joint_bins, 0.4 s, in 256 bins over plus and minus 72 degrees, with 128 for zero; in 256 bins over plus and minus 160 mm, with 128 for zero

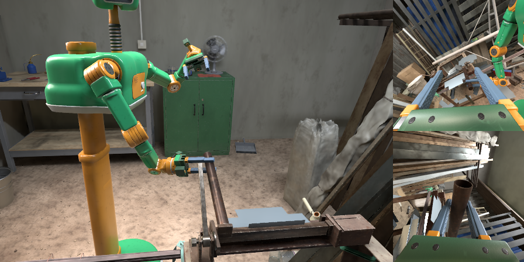R joints 31 7 -117 49 -54 -95 -113, 426 -85 101, 98 -9 17, -19 -20 96, 35. L joints 39 46 1 116 -67 83 -48, 336 110 408, 20 -94 -28, -92 -9 -38, 80. Torso joints 826. Camera 474 -912 554, -12 92 -36, 99 14 2

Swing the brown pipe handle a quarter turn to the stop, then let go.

126 125 128 122 128 129 130 1 128 128 128 128 128 128 128 255 128
